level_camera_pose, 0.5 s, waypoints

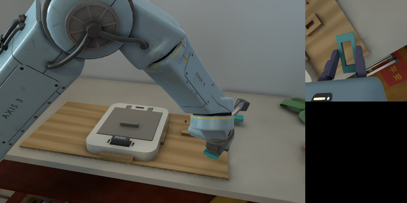R 189 422 560, 35 80 49, 81 0 -59, 36. Base. Camera 507, 0 46 89, 100 -1 0
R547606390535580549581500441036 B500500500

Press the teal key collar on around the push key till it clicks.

R512603397556580522536500407027
